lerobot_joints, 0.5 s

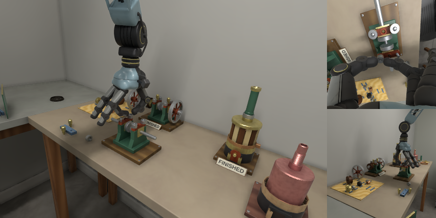R joints 31 31 23 120 -22 33 -144, 605 -117 976, 0 -1 -100, -88 47 0, 12, tips 0 -21 158, 30 118 162, 0 14 160, -30 119 162. Torso joints 567. Base. Camera 68 -464 1253, 87 35 -36, 40 -91 9
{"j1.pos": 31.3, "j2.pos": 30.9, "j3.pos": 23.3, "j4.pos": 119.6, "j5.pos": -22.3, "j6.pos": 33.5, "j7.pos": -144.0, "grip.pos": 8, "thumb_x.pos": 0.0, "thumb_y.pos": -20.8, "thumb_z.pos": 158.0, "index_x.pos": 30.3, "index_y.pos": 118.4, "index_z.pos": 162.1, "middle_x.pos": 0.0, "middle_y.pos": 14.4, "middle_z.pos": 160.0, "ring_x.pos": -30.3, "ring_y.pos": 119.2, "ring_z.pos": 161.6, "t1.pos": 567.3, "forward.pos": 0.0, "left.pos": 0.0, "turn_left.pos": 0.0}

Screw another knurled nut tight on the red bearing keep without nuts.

{"j1.pos": 19.3, "j2.pos": 29.4, "j3.pos": 8.8, "j4.pos": 119.2, "j5.pos": -8.5, "j6.pos": 32.2, "j7.pos": -96.6, "grip.pos": 0, "thumb_x.pos": 0.0, "thumb_y.pos": -16.7, "thumb_z.pos": 156.2, "index_x.pos": 30.3, "index_y.pos": 103.2, "index_z.pos": 172.3, "middle_x.pos": 0.0, "middle_y.pos": 7.7, "middle_z.pos": 157.0, "ring_x.pos": -30.3, "ring_y.pos": 104.0, "ring_z.pos": 171.8, "t1.pos": 567.3, "forward.pos": 0.1, "left.pos": 0.0, "turn_left.pos": 0.0}
